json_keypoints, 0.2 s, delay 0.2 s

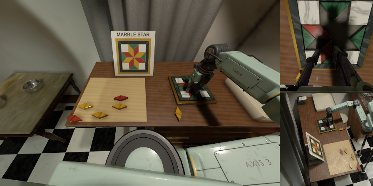R 640 -282 851, 0 0 -100, 14 -99 0, 40. Base. Camera 231 7 1303, 61 6 -79, 10 -100 0
{"arm": {"points": [640.3, -281.8, 970.6, 635.9, -252.4, 850.5, 644.5, -311.8, 850.7]}, "base": [0.0, 0.0, 0.000]}

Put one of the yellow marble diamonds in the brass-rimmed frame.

{"arm": {"points": [631.2, -276.3, 989.3, 625.7, -244.5, 869.3, 636.6, -308.7, 869.4]}, "base": [-0.1, 0.0, 0.000]}
